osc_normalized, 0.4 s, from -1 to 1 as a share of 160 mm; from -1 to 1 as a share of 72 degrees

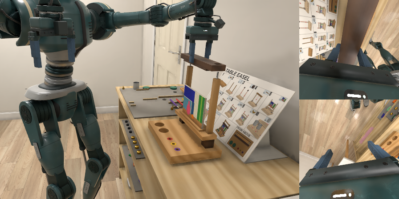R 303 -265 353, 0 0 -100, 0 100 0, 110. L 611 137 341, 0 0 -100, -70 -72 0, 51. Base. Camera 895 -730 483, -47 82 -33, 86 50 4

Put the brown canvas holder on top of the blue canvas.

[0.000, 0.000, 0.000, 0.000, 0.000, 0.000, -1.00, 0.003, 0.008, -0.052, 0.000, 0.000, 0.000, 0.24, 0.000, 0.000, 0.000]
